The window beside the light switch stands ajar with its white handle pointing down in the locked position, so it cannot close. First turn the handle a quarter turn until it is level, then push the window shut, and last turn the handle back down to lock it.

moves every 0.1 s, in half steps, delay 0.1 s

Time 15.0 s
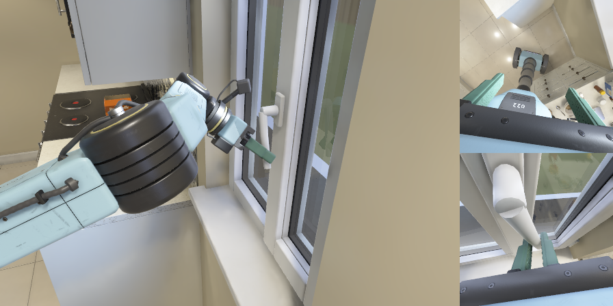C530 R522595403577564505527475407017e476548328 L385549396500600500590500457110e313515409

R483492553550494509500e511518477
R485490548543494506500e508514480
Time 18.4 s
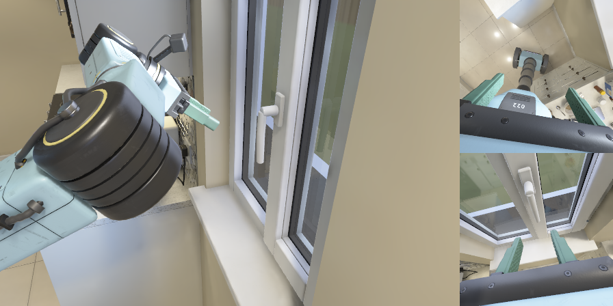C530 R492572400573564525533500405050e473540315 L384549397500600500590500457110e313515409

hold
hold
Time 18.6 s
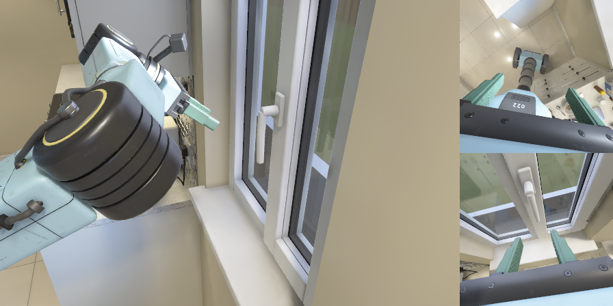C530 R492572400573564525533500405050e473540315 L384549397500600500590500457110e313515409

done
